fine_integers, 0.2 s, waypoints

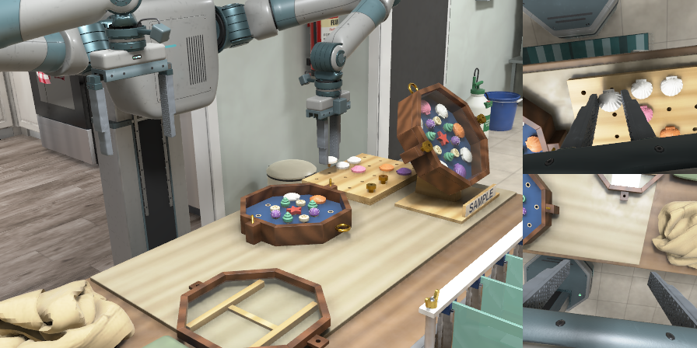R 463 -380 266, 0 0 -100, 0 -100 0, 128. L 457 191 74, 0 0 -100, -4 100 0, 37. Base. Camera 1359 -962 566, -66 66 -34, 72 69 -5
46304,-38007,26615,31411,-7,-32,12800,45706,19084,7385,-681,31397,12,3728,0,0,0

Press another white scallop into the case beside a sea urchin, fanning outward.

46304,-38007,26615,31408,-7,-13,12800,49182,15490,10385,-2917,31277,21,2728,17,-8,0
